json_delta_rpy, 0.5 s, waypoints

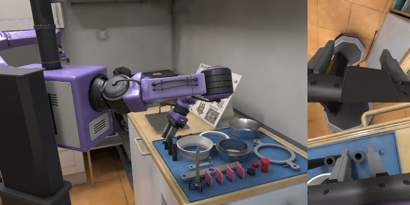R 353 -285 62, -31 39 -87, 78 62 0, 34. L 470 380 292, 0 0 -100, 70 -71 0, 94. Base. Camera -587 -645 567, 87 38 -32, 39 -92 -5

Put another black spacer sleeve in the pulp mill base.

{"right": {"position": {"x": -0.1, "y": -0.1, "z": -0.9}, "rotation": {"roll": 0.0, "pitch": -0.1, "yaw": -0.1}, "grip": 0.00}, "left": {"position": {"x": 0.0, "y": 0.0, "z": 0.1}}, "base": {"forward": 0.1, "left": 0.0, "turn_left": 0.1}}
